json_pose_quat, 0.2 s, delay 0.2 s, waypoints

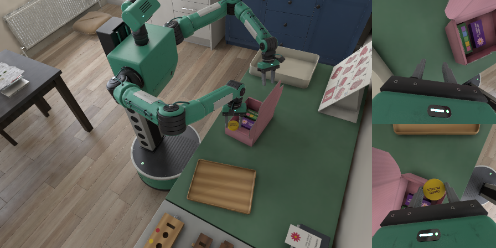R 578 -82 122, 7 -20 -98, -93 -37 1, 55. L 647 279 125, 21 -30 -93, -65 -75 10, 45. Base. Camera 839 -851 1135, -37 52 -77, 88 46 -11
{"right": {"position": [0.578, -0.082, 0.122], "rotation": [0.062, 0.824, -0.556, 0.085], "gripper": 0.055}, "left": {"position": [0.647, 0.279, 0.125], "rotation": [0.108, 0.923, -0.337, 0.153], "gripper": 0.045}, "base": [0.000, 0.000, 0.000]}

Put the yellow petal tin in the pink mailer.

{"right": {"position": [0.593, -0.022, 0.117], "rotation": [0.058, 0.827, -0.553, 0.083], "gripper": 0.052}, "left": {"rotation": [0.107, 0.924, -0.335, 0.153]}}
